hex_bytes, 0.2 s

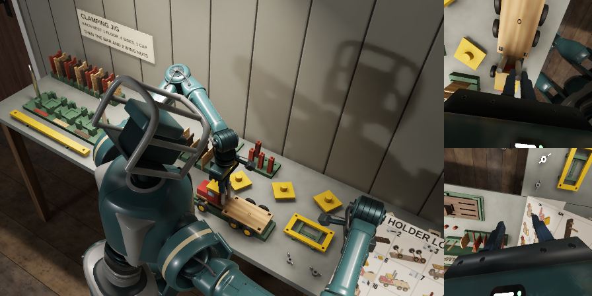R 358 940 588, 1 100 1, 18 -1 98, 56. L 46 1042 923, 1 100 -1, -54 0 -84, 12. Base. Camera 1983, 3 68 73, 100 -4 0

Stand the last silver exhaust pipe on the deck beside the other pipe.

8008008008008008007CB8007FD837800800800F06800800800
